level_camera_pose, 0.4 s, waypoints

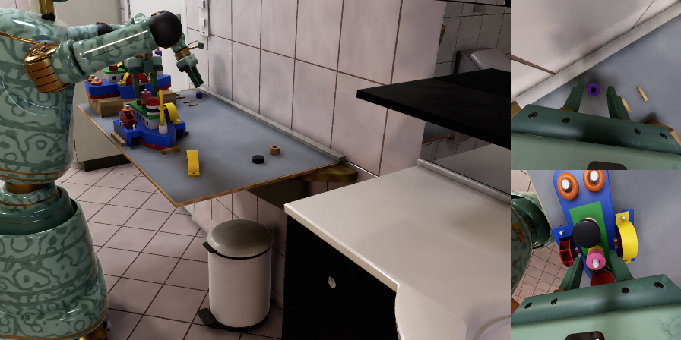R -353 415 1549, 1 100 0, 84 0 54, 48. L -233 494 2027, 47 88 -10, -20 0 -98, 41. Base. Camera 1331, 1 40 91, 100 -2 0
R412604637501600500584500554048 L442624757547588490480500402041 B500500500

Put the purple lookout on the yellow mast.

R413596635500600499584500555048 L442629757547588490479500402041
